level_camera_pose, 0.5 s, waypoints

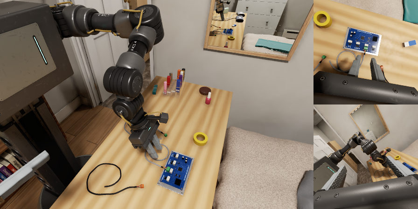R -235 225 185, 50 7 86, 79 37 -49, 110. L -9 532 366, 38 91 -17, -40 0 -92, 27. Camera 646, -1 65 76, 100 2 0
R441556296550507586579537451110 L498633341538591483460500408027

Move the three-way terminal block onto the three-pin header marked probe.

done
